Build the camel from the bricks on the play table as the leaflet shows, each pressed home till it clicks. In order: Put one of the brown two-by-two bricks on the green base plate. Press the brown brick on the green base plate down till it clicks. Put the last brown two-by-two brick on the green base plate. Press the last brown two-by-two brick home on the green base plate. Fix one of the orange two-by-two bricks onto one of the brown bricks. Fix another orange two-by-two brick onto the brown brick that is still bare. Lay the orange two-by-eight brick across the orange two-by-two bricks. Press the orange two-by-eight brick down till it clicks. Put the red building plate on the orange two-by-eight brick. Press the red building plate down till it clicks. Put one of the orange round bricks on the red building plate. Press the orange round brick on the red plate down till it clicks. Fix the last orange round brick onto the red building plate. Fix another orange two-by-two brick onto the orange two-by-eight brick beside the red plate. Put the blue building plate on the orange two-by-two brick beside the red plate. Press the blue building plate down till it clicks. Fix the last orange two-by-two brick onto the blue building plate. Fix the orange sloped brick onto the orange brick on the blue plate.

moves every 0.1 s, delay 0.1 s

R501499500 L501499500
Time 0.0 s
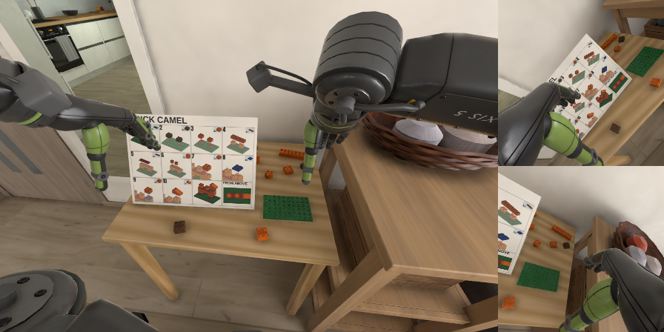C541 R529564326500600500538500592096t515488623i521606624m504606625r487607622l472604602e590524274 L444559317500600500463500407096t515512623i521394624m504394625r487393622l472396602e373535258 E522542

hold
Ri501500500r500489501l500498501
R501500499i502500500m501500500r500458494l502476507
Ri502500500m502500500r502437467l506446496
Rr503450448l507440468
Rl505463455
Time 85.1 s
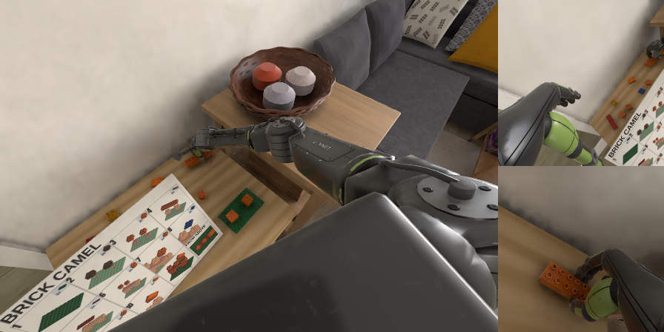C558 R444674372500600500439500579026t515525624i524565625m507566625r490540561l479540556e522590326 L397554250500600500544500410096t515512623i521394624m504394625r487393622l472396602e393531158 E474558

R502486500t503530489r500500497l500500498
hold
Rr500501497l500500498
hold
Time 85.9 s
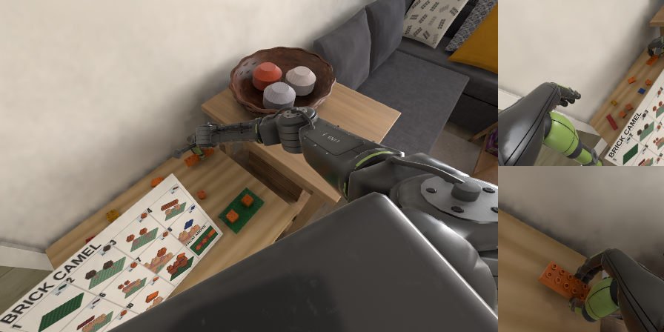C558 R449668368499600500438499578026t515525624i523566626m506566626r490541557l478541552e532588330 L397554250500600500544500410096t515512623i521394624m504394625r487393622l472396602e394531158 E474558

R533486466500496501500r500501499l500501499e546494508
R534487463499495501500e544494505
R534488463499496500500e541495501
R533490462499496500500e538497498
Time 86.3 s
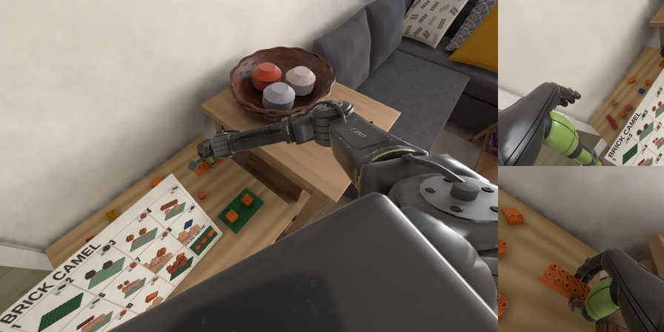C558 R462663352498600500433498575026t515525624i523566626m506566626r490542556l478542551e551586332 L397554250500600500544500410096t515512623i521394624m504394625r487393622l472396602e393531158 E474558

R532491461499496500500e535497496
R532493461499496499500e533498494
R532493460500496499500e531498493
R532494460500496500500e530498492
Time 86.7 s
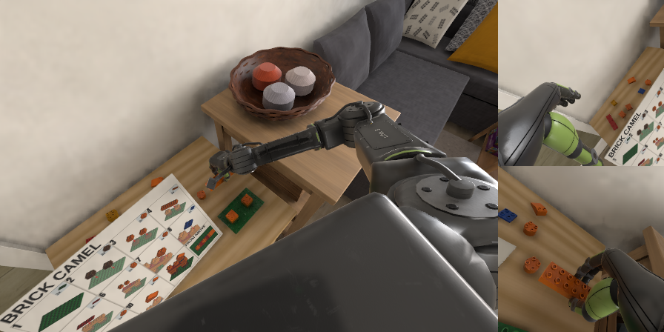C558 R476659335498600500429499570026t515525624i523566626m506566626r490542556l478542551e566585330 L396554251500600500544500410096t515512623i521394624m504394625r487393622l472396602e393531158 E474558

R531495460499496500500
R528499463499496499500
R524504468500497499500
R516511479500498500500
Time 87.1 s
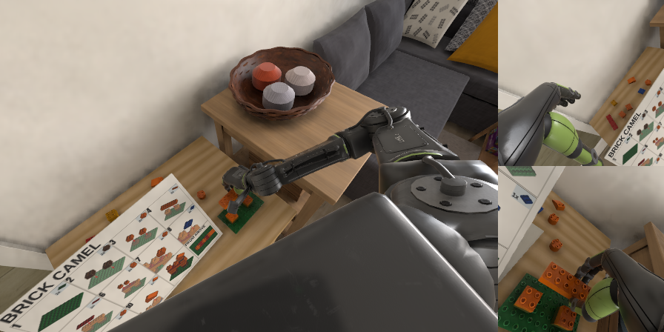C558 R488659319499600500425499567026t515525624i523566626m506566626r490542556l478542551e577586325 L396554251500600500544500410096t515512623i521394624m504394625r487393622l472396602e393531158 E474558

R509515488
R504511495
hold
hold
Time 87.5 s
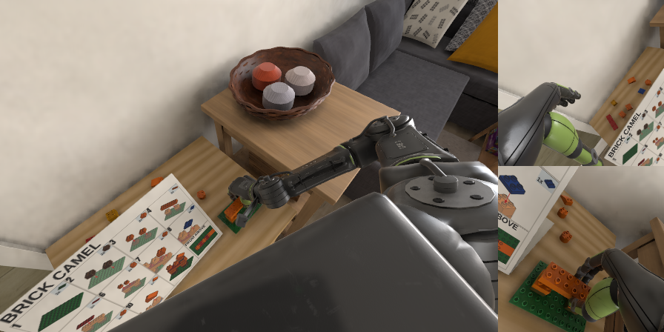C558 R491663316499600500425499566026t515525624i523566626m506566626r490542556l478542551e578589323 L396554251500600500544500410096t515512623i521394624m504394625r487393622l472396602e393531158 E474558

hold
R501499500
R501500500
R501503499500499500500
R501505498501499500500
R501505498
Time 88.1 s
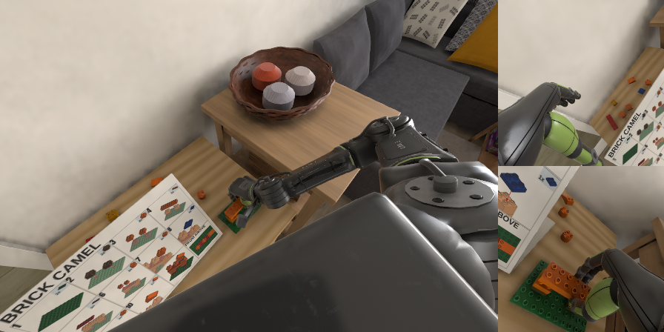C558 R491665316499600500424499565026t515525624i523566626m506566626r490542556l478542551e578589322 L396554251500600500544500410096t515512623i521394624m504394625r487393622l472396602e393531158 E474558

R501504499
R501503500
R501502500
R501501500
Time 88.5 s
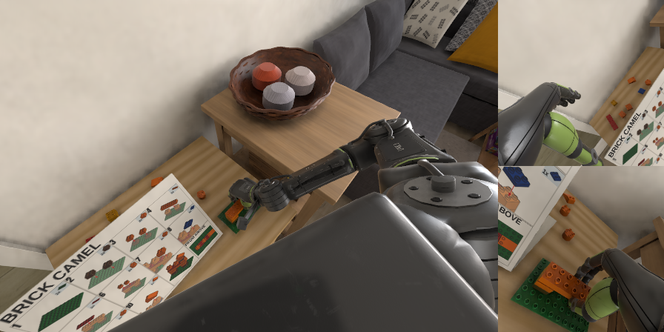C558 R491666316499600501424498565026t515525624i523566626m506566626r490542556l478542551e578590322 L396554251500600500544500410096t515512623i521394624m504394625r487393622l472396602e393531158 E474558

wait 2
R501504500e498499502
R501507500
R501510500
R501512500
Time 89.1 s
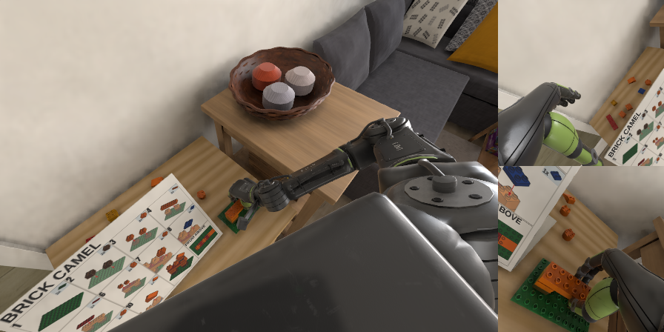C557 R490667316498600501424498565025t515524624i523565625m506565625r490542556l478542551e577590323 L396554251500600500544500410096t515512623i521394624m504394625r487393622l472396602e393531158 E474558

R501514500
R502516500
hold
R502511500
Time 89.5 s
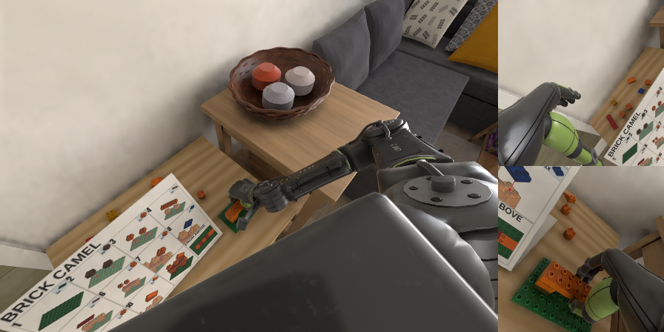C557 R490669316498600501424498565025t514524624i523564625m506564624r490542556l478542551e577591322 L396554251500600500544500410096t515512623i521394624m504394625r487393622l472396602e393531159 E474558

hold
hold
R502509500
R502512500
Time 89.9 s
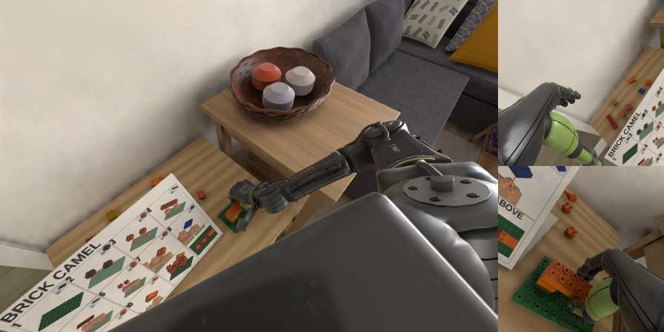C557 R490670316498600501424498565025t514524624i523564625m506564624r490542556l478542551e577592322 L396554251500600500544500410096t515512623i521394624m504394625r487393622l472396602e393531158 E474558

R502511500
Rt501522492i498486495m500492497r500501500
hold
hold
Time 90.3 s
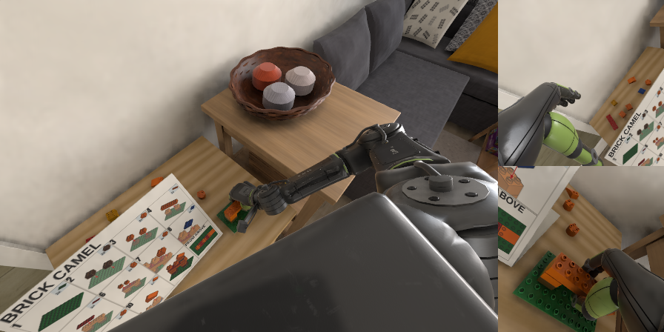C558 R491673316499600502424498565010t516533622i522560624m506556622r490543555l478542551e576593321 L396554251500600500544500410096t515512623i521394624m504394625r487393622l472396602e393531158 E474558

R502500499t500517494i499490497m500495498
Rt500506498i500496499m500499499
R502500499t500499500i500501500m500501500
Rt500497500i500503500m500503500
R501499500499500501500t500496500i500505500m500505500
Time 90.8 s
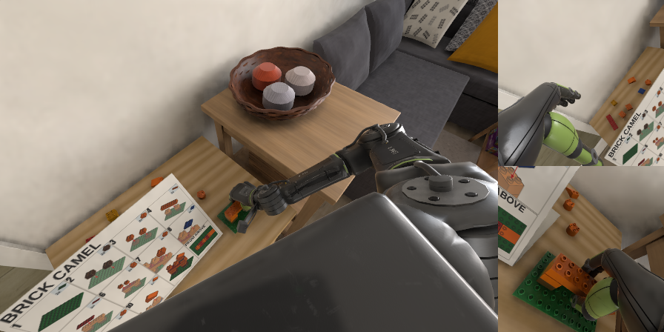C558 R491673315499600501424499565014t516530623i523562625m506557623r490543556l478542551e577593321 L396554251500600500544500410096t515512623i521394624m504394625r487393622l472396602e393531158 E474558

R501499500t500483501i500518500m500522501r500497503l500499504
Rt499479501i500519500m500525501r500499503l500499503
R500498500t499487501i501513500m500518501r500498507l501498506
R500495500t499496500m500505501r500499504l501499503
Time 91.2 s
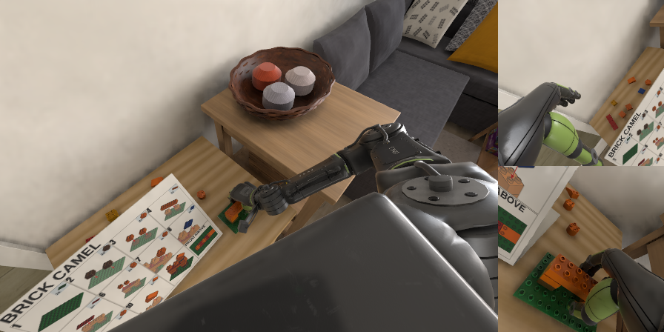C558 R491673315498600501424498565046t516516624i523577625m506577624r490541558l478541553e577593321 L396554251500600500544500410096t515512623i521394624m504394625r487393622l472396602e393531158 E474558

R501491500i501500501l500500503
R501487500r500500502l500500502
R501483501l501499502
R501481500r500500502l501500501
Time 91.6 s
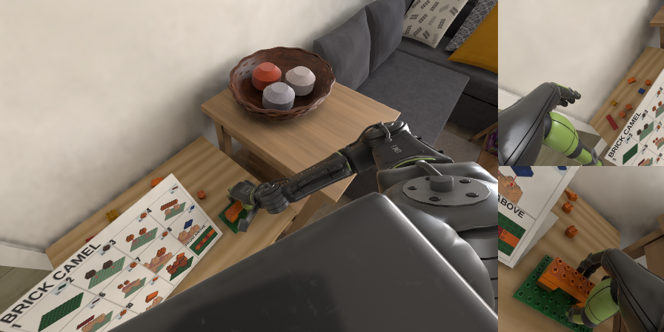C558 R491668315498600501424498565055t515512624i524581626m506582625r490540563l478540558e578590322 L396554251500600500544500410096t515512623i521394624m504394625r487393622l472396602e393531158 E474558

R500480499501500501500r500500502l500500501e503490505
R497484494503500505500r500500502l500500501
R493490488506500509500
R492492485507501511500
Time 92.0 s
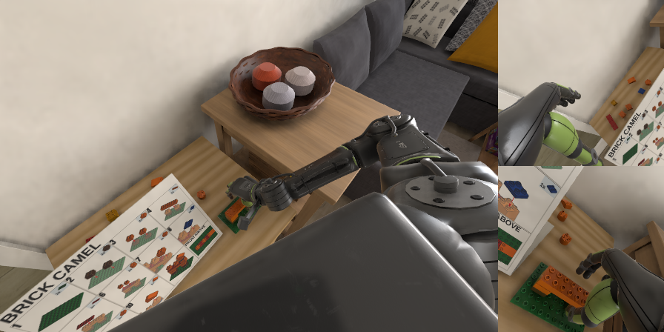C558 R490661314493600504424492565054t515512624i524581626m506582625r490540566l479539559e580590321 L396554250500600500544500410096t515512623i521394624m504394625r487393622l472396602e393531158 E474558

R492491485507501512500
R492491485508500512500
R493492487507500511500
R496495492504500507500
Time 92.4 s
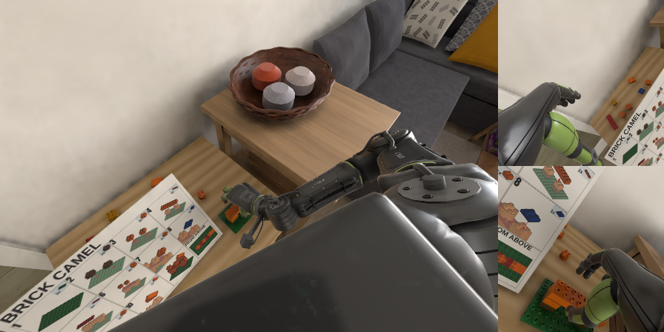C558 R485657308476596515428472563054t515512624i524581626m506582625r490540566l479539560e582596315 L396554251500600500544500410096t515512623i521394624m504394625r487393622l472396602e393531158 E474558

hold
hold
hold
hold
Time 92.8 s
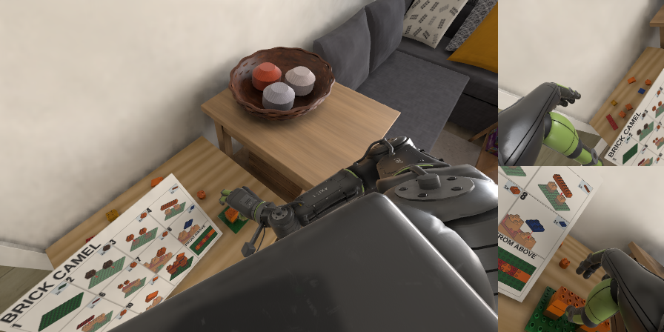C558 R484656306472594517429468563054t515512624i524581626m506582625r490540566l479539560e582597314 L396554251500600500544500410096t515512623i521394624m504394625r487393622l472396602e393531158 E474558

hold
hold
R500500501
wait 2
R501500500
Ri500501500
Rt515508501i500510499m500504501r500500501
Rt543530494i501529494m500520502r499500517l500499504
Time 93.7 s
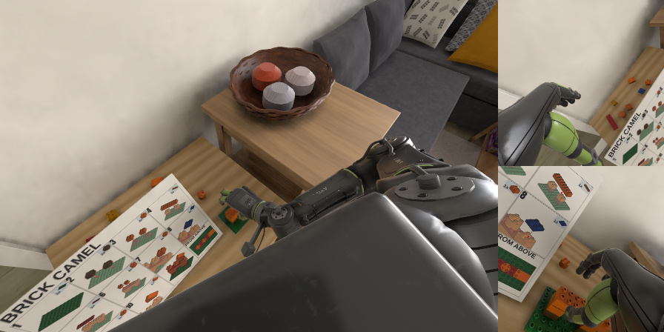C558 R484657307472595517429468563055t515512624i524582626m506582625r490540566l479539560e582597314 L396554251500600500544500410096t515512623i521394624m504394625r487393622l472396602e393531158 E474558

Rt553552478i502547483m499545496r496527548l497507529
Rt536567460i502547475m498559481r492578546l488542544
Rt500565456i501527483m498547476r493597514l479576523
Rt486542469r496574483l484573495
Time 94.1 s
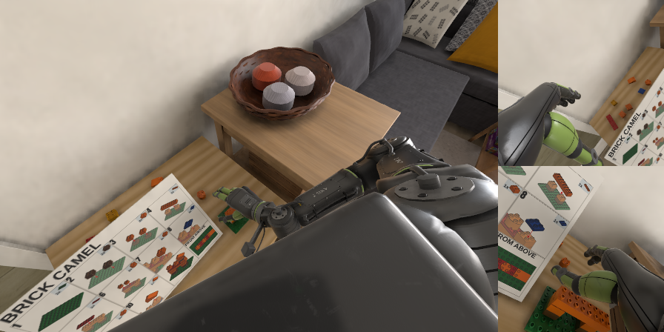C558 R484657307472595517429468563047t574573595i526634606m505637616r484591622l469561602e582597314 L396554251500600500544500410096t515512623i521394624m504394625r487393622l472396602e393531158 E474558

Rt488516490i500505495m500504496r500524488l494536487
Rt498498503i497494506m500490508r501504497l499512491
Rt496486511i491465523m499451521r501479513l500496504
Rt487473513i491431527m500410500r504429509l506462514
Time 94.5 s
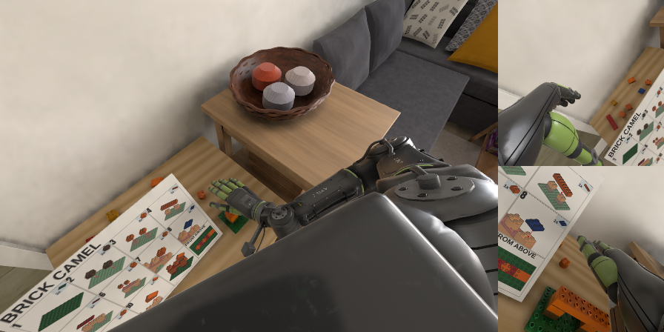C558 R484657307472595517429468563025t561599578i524636605m504642612r483636606l459618590e582597314 L396554251500600500544500410096t515512623i521394624m504394625r487393622l472396602e393531158 E474558

Rt475461507i494426515m502412466r507408474l516427496
Rt469458495i500445501m503448451r506433452l517432466
Rt477472492i502473496r503476454l505463460
Rt486484494i501491498m500497488l504492476
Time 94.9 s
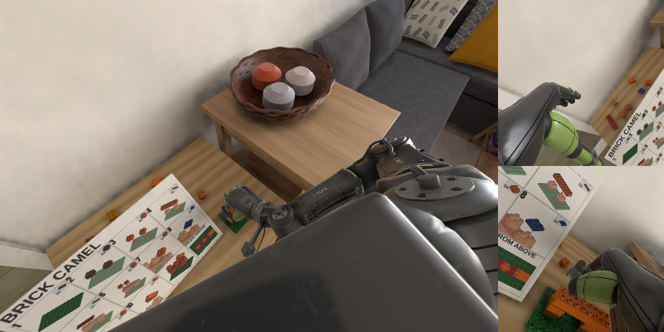C558 R484657307472595517429468563000t531555585i517555627m506545581r490541578l473540576e582597314 L396554251500600500544500410096t515512623i521394624m504394625r487393622l472396602e393531158 E474558

Rt495495498i500495499m500499496l503500494
R500500500t499498499i500498499m500500498l501500495
R500505500t498498499i500498499
R500511499500501501500
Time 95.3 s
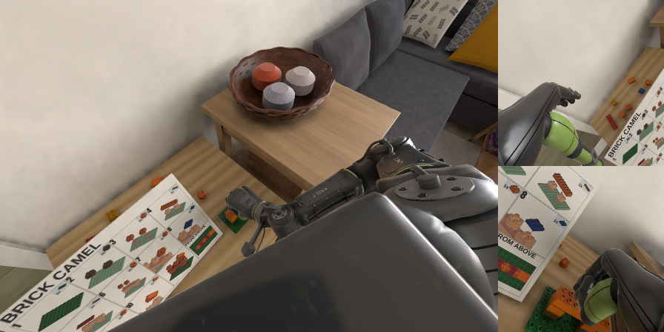C558 R484657307472595517429468563000t523546581i517549625m506543575r490541566l477538562e582597314 L396554251500600500544500410096t515512623i521394624m504394625r487393622l472396602e393531158 E474558

R500512499
R501511500
R501510500e497502501
R501511500
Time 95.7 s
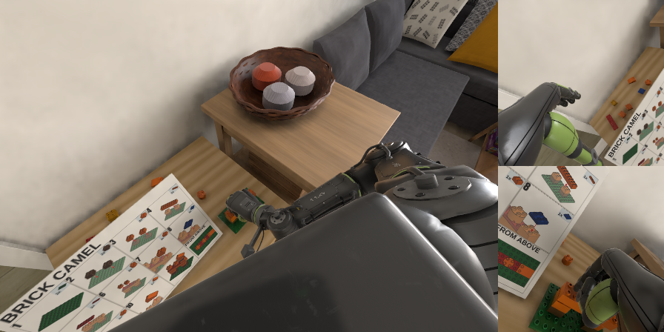C558 R484662307472594518430467563000t521544580i517548624m506544574r490541566l477538559e581600313 L396554251500600500544500410096t515512623i521394624m504394625r487393622l472396602e393531158 E474558

R500511501i499503501
R502514500
R502513500i499503501
hold
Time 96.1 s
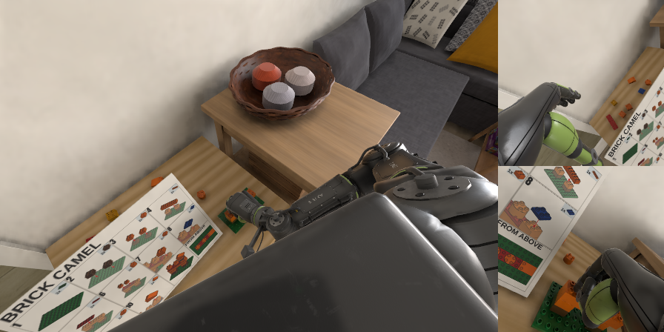C557 R484664307470594519430465563000t521544580i517548624m506544574r490541566l477538559e580600313 L396554251500600500544500410096t515512623i521394624m504394625r487393622l472396602e392531159 E474558

Ri500502501
hold
R502512500i500501500
R501504500i500499500
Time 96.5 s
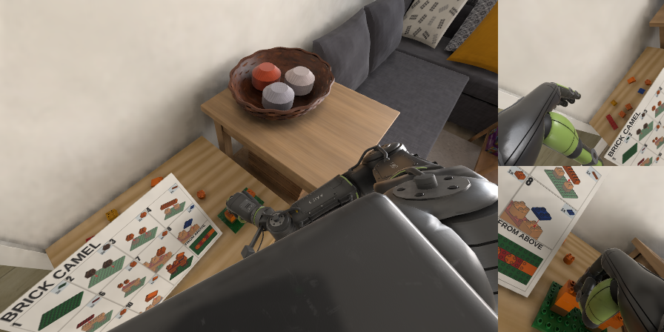C557 R483664307470594519430465563000t521544580i517547624m506544574r490541566l477538559e580600313 L396554251500600500544500410096t515512623i521394624m504394625r487393622l472396602e392531159 E474558

R501496500
R500491501i500501500
R502488503i500498499
R514491515i500501500
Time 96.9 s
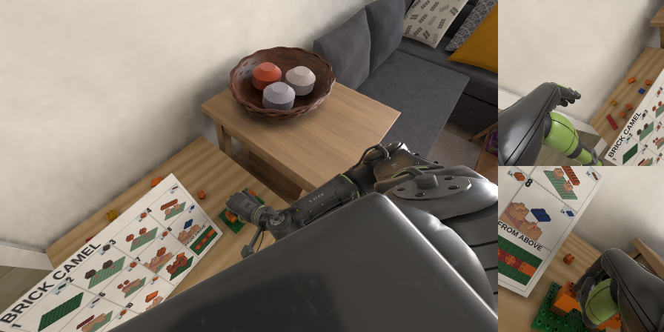C558 R484662306472594518430467563000t521544580i517548624m506544574r490541566l477538559e581599313 L396554250500600500544500410096t515512623i521394624m504394625r487393622l472396602e393531158 E474558

R526495528e524472505
R532497533e528467503
R530499532
R518503520
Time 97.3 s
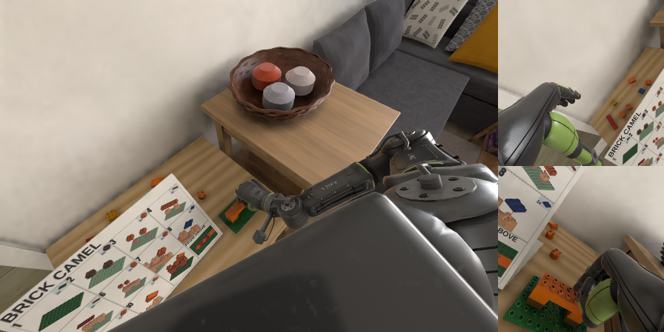C558 R493660316472594518430467563000t521544580i517548624m506544574r490541566l477538559e589590314 L396554251500600500544500410096t515512623i521394624m504394625r487393622l472396602e393531158 E474558

R506508507
R501510500
R500510500
R500512500
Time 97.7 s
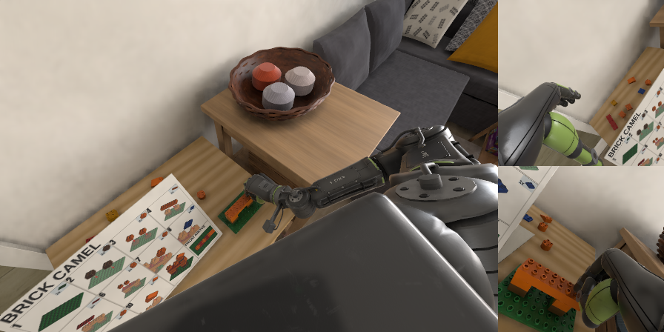C558 R498664321472594518430467563000t521544580i517548624m506544574r490541566l477538559e592588313 L396554251500600500544500410096t515512623i521394624m504394625r487393622l472396602e393531158 E474558

R501514500
R502515499i499505502
Ri499505502
R502515499i499504502
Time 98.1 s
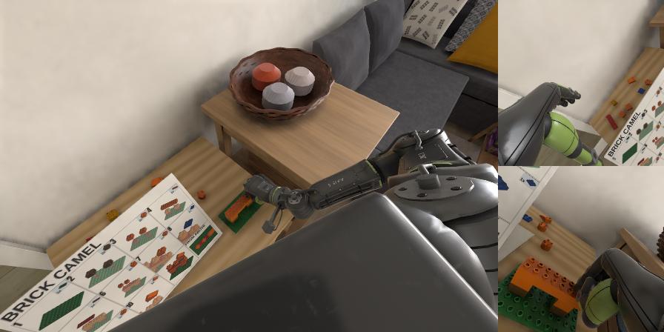C557 R497664323470593519430465563000t521544580i517547624m506544574r490541566l477538559e592589314 L396554251500600501544501410096t515512623i521394624m504394625r487393622l472396602e392531159 E474558

Ri500502501
R502513499i500501500
R501505500
R501496500
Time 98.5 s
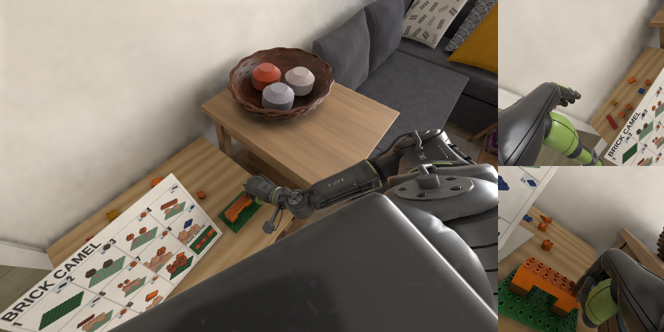C557 R497664322470594518430466563000t521544580i517548624m506544574r490541566l477538559e592589313 L396554251500600500544500410096t515512623i521394624m504394625r487393622l472396602e392531159 E474558

R500491501i499503501
R498487498i500500501
R494490486e495501504
R489495475
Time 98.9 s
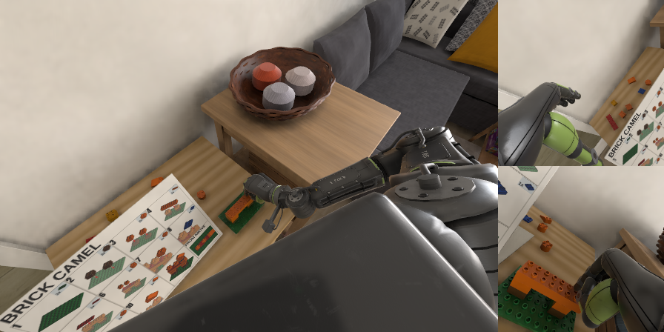C558 R497661320472594518430467563000t521544580i517550625m506544574r490541566l477538559e592587313 L396554250500600500544500410096t515512623i521394624m504394625r487393622l472396602e393531158 E474558

R491501481
R497507493
R500510499
R501510501
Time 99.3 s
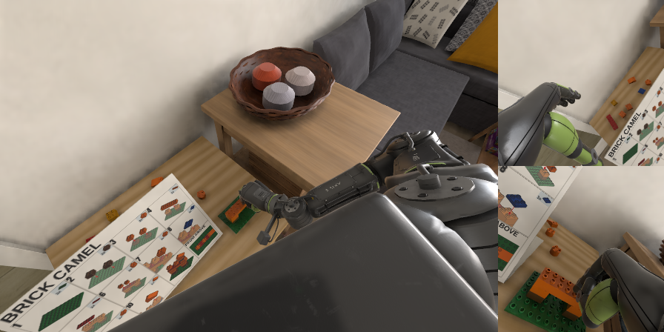C558 R494662314472594518430467563000t521544580i518547624m506544574r490541566l477538559e589592313 L396554251500600500544500410096t515512623i521394624m504394625r487393622l472396602e393531158 E474558

R501512500
R501516500
R502517499i499502501
hold
